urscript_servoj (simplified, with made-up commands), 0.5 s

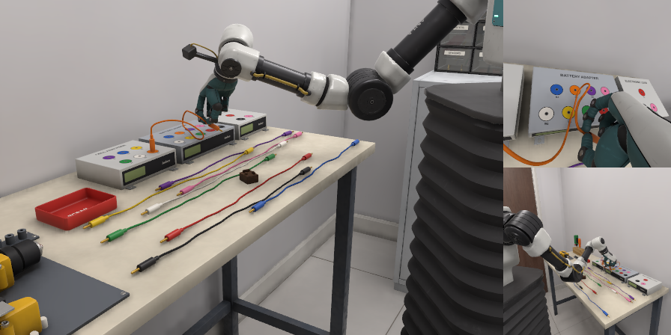R joints 35 11 78 -16 -92 69, 569 -388 80, 11 15 -98, 29 -95 -11, 0, tips 17 37 106, 23 52 108, 7 45 63, -10 43 56, -22 42 51. Torso joints 362. Base. Camera 599 807 390, -11 -94 -33, -99 12 -1
servoj([0.6054, 0.1954, 1.3528, -0.2843, -1.6046, 1.1963])
rq_move(255)
set_thumb([0.017, 0.037, 0.106])
set_index([0.023, 0.052, 0.108])
set_middle([0.007, 0.045, 0.063])
set_ring([-0.010, 0.043, 0.056])
set_little([-0.022, 0.042, 0.051])
set_torso([0.362])
set_base([0.000, 0.000, 0.0000])

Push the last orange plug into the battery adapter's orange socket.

servoj([0.5586, 0.3711, 1.4506, 0.0480, -1.3243, 1.2660])
rq_move(254)
set_thumb([0.019, 0.045, 0.102])
set_index([0.021, 0.045, 0.103])
set_middle([0.007, 0.044, 0.064])
set_base([0.000, 0.000, 0.0003])
